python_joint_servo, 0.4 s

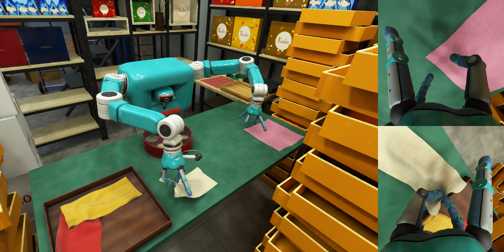R joints 93 44 -77 53 -92 82 -66, 665 -286 96, 20 -6 -98, 6 -100 7, 0, tips 0 -4 120, 84 0 118, 0 9 120, -82 0 120. L joints 87 75 -85 97 -81 78 128, 494 362 46, -1 0 -100, 1 100 0, 50, tips 0 32 123, 90 0 114, 0 -31 123, -96 0 108. Torso joints 316. Base. Camera 1097 -560 648, -68 52 -52, 59 81 4
right.servo_j([1.620, 0.772, -1.345, 0.925, -1.604, 1.436, -1.145])
right.gripper.move(0.000)
right.move_thumb(0.000, -0.004, 0.120)
right.move_index(0.084, 0.000, 0.118)
right.move_middle(0.000, 0.009, 0.120)
right.move_ring(-0.082, 0.000, 0.120)
left.servo_j([1.512, 1.305, -1.481, 1.685, -1.413, 1.365, 2.241])
left.gripper.move(0.050)
left.move_thumb(0.000, 0.032, 0.123)
left.move_index(0.090, 0.000, 0.114)
left.move_middle(0.000, -0.031, 0.123)
left.move_ring(-0.096, 0.000, 0.108)
torso.move(0.316)
base.move(0.000, 0.000, 0.000)

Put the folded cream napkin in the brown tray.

right.servo_j([1.596, 0.850, -1.347, 0.913, -1.612, 1.421, -1.217])
right.move_thumb(0.000, 0.015, 0.104)
right.move_index(0.085, 0.000, 0.118)
right.move_middle(0.000, -0.020, 0.096)
right.move_ring(-0.085, 0.000, 0.117)
left.move_index(0.094, 0.000, 0.110)
left.move_middle(0.000, -0.032, 0.123)
left.move_ring(-0.096, 0.000, 0.109)
